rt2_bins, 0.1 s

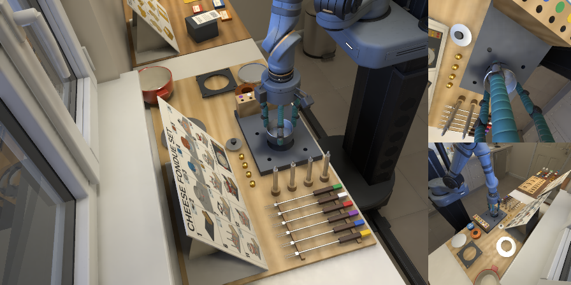R 419 224 887, 0 -1 -100, -34 -94 1, 78. Base. Camera 694 929 1662, -7 -68 -73, -96 24 -13

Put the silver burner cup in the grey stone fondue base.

0 128 128 125 128 128 128 119 128 128 128
